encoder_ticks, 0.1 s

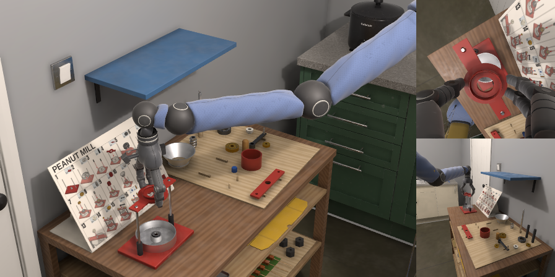R joints 56 0 -4 43 22 -100 65, 1070 -253 1003, -2 1 -100, 9 -100 -1, 82, tips 0 -54 177, 15 50 178, -15 51 178. Torso joints 919. Base. Camera 1410 1324 2129, -27 -82 -51, -95 32 -1
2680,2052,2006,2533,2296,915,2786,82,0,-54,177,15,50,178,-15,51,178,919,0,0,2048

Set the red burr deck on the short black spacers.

2674,2049,2024,2509,2257,949,2816,67,0,-31,174,15,32,176,-15,31,176,920,0,0,2048
